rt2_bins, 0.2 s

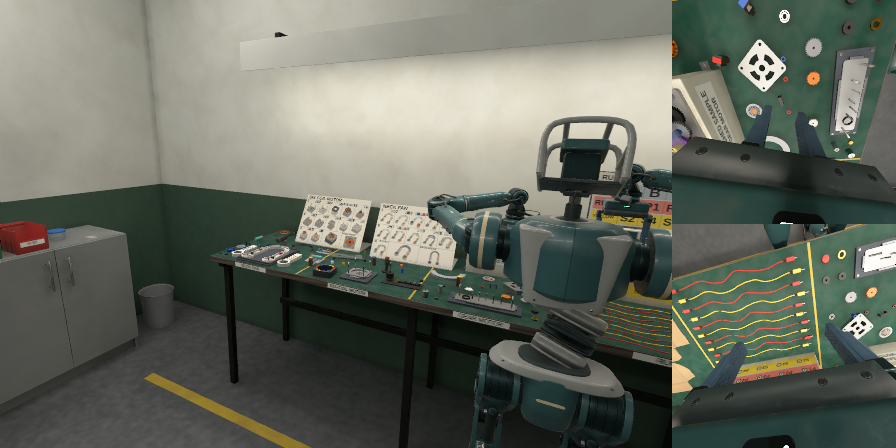R 310 -168 308, 0 0 -100, 0 100 0, 110. L 427 143 193, 2 0 -100, -94 34 -2, 34. Base. Camera -1128 125 611, 86 45 -23, 47 -88 2

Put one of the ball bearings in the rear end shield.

0 128 128 128 128 128 128 0 125 94 114 128 128 128 176 128 128 128
